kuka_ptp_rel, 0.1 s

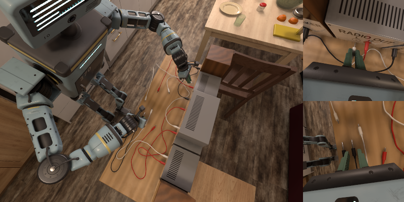R joints 102 43 -98 110 87 -50 -29, 446 -88 38, -1 49 -87, 100 3 0, 25. L joints 91 48 -77 93 49 -63 52, 630 292 46, 50 1 -86, 2 -100 0, 10. Torso joints 400. Base. Camera 641 -306 844, -21 39 -90, 90 43 -2

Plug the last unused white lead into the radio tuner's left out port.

L: PTP_REL {A1 0.13, A2 -0.51, A3 0.05, A4 -0.85, A5 0.16, A6 0.10, A7 -0.39}
L: GRIP(0.0)
